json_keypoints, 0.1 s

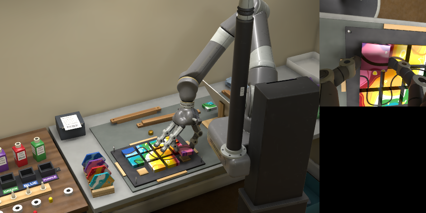R 323 204 83, -23 11 -97, -19 97 15, 51, tips 0 -35 175, 30 124 157, 0 40 179, -30 125 157. Base. Camera -1338 772 1363, 82 -23 -52, -27 -96 -1
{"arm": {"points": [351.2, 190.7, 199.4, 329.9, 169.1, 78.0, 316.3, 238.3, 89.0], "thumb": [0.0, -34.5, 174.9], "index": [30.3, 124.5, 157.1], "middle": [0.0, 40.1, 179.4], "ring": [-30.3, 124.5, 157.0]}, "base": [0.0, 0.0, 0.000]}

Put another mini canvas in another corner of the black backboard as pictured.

{"arm": {"points": [353.8, 188.1, 190.8, 331.2, 174.8, 70.3, 319.5, 229.4, 79.8], "thumb": [0.0, -27.6, 173.3], "middle": [0.0, 30.8, 178.0]}, "base": [-0.1, 0.0, 0.000]}
